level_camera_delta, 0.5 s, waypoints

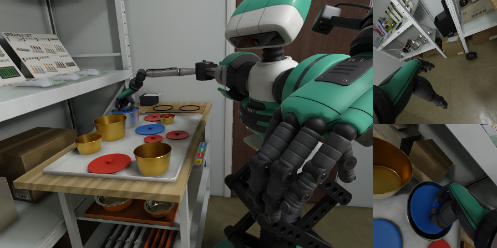R -346 330 1215, 0 100 1, -99 0 10, 6, tips 18 31 107, 19 61 109, 7 45 63, -11 43 56, -22 42 51. L 121 145 214, 0 100 0, 96 0 29, 96, tips 15 12 123, 21 -106 124, 4 -106 125, -13 -107 122, -28 -104 102. Base. Camera 414, -1 32 95, 100 4 0

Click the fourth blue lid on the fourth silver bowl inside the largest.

R501505500500500500504t500498500i500503500m500500500r500500500l500500500 L500500500 B500500500
